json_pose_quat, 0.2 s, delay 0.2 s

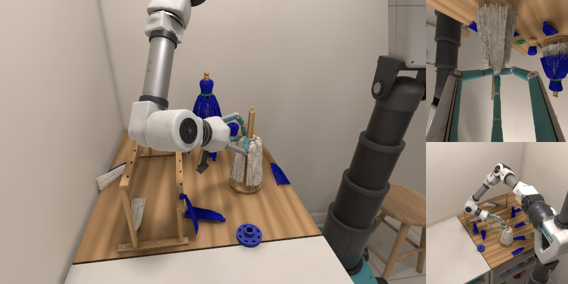R 73 -448 192, -74 52 -43, -67 -61 42, 7, tips 0 -12 198, 9 5 198, -7 4 197. Base. Camera 683 -514 518, -87 -3 -49, -4 100 1
{"arm": {"position": [0.073, -0.448, 0.192], "rotation": [0.037, -0.721, 0.440, 0.534], "gripper": 0.007, "thumb": [0.000, -0.012, 0.198], "index": [0.009, 0.005, 0.198], "middle": [-0.007, 0.004, 0.197]}, "base": [0.000, 0.000, 0.000]}

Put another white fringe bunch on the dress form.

{"arm": {"position": [0.070, -0.448, 0.192], "gripper": 0.000, "thumb": [0.000, -0.004, 0.196], "index": [-0.001, -0.004, 0.192], "middle": [-0.001, 0.001, 0.194]}}
